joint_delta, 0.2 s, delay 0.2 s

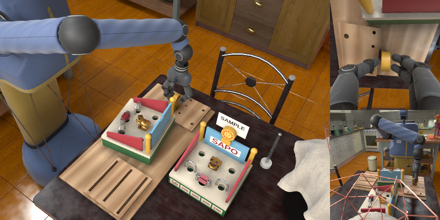R joints 114 0 -115 89 -66 27 -4, 742 173 83, -5 -1 -100, -100 -3 5, 32, tips 0 -27 177, 15 27 178, -15 28 178. Torso joints 566. Base. Camera 1229 -756 1139, -34 58 -74, 84 54 3

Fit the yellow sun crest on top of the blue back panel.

R497501500502502496502472t500510500i500492500m500490500 B500500500
